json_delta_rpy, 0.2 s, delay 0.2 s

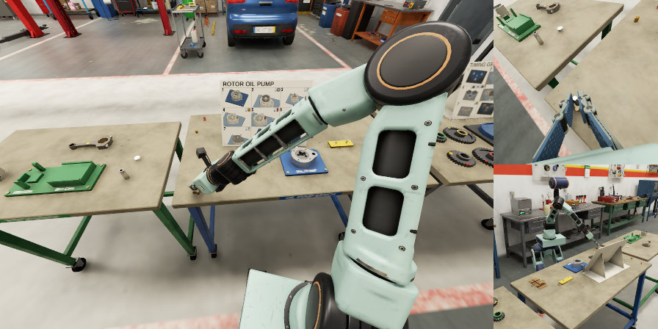R 340 423 54, 22 63 -74, 94 -33 -1, 13. Base. Head 12 48. Camera -3 151 600, 66 14 -74, 21 -98 0

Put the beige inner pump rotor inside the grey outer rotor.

{"arm": {"position": {"x": 3.0, "y": -4.4, "z": 10.9}, "grip": 0.05}}
